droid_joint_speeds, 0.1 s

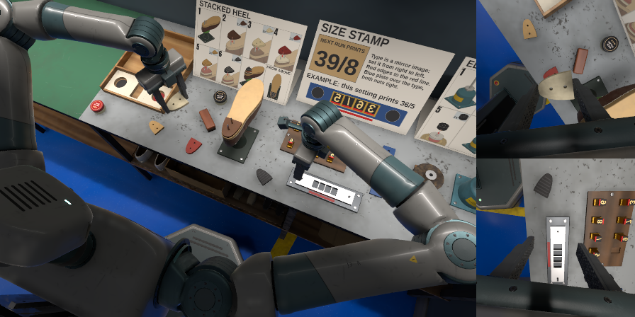R joints 106 64 -103 125 -83 87 -18, 478 -337 163, 0 0 -100, 98 -21 0, 80. L joints 113 30 -100 114 109 -84 -36, 517 100 241, 0 1 -100, 90 -44 -1, 63. Torso joints 666. Camera 112 -326 991, 35 21 -91, 36 -93 -7

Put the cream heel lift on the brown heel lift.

[0.00, 0.00, 0.00, 0.00, 0.00, 0.00, 0.00, 0.38, 0.00, -0.63, 0.03, -0.39, 0.08, 0.07, 0.94, 0.60, 0.000]
